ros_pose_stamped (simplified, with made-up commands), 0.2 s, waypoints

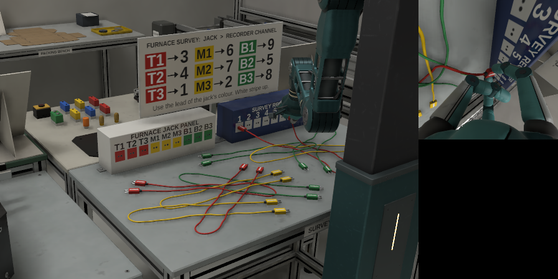R 445 -224 81, 59 -42 -69, 56 -40 72, 26, tips 0 30 106, 15 8 150, -14 8 150. Base. Camera -836 1017 730, 76 -53 -39, -57 -82 3
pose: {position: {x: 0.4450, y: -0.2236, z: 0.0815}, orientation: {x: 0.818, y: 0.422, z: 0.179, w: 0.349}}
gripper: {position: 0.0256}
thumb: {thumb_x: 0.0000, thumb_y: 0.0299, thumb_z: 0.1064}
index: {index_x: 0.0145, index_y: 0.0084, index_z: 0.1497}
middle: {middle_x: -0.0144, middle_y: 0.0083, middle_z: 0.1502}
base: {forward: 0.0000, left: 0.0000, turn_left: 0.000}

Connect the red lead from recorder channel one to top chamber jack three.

pose: {position: {x: 0.4381, y: -0.1098, z: 0.0915}, orientation: {x: 0.782, y: 0.474, z: 0.214, w: 0.345}}
gripper: {position: 0.0111}
thumb: {thumb_x: 0.0000, thumb_y: 0.0298, thumb_z: 0.1064}
index: {index_x: -0.0001, index_y: -0.0004, index_z: 0.1409}
middle: {middle_x: 0.0003, middle_y: -0.0005, middle_z: 0.1413}
base: {forward: 0.0004, left: 0.0000, turn_left: 0.001}
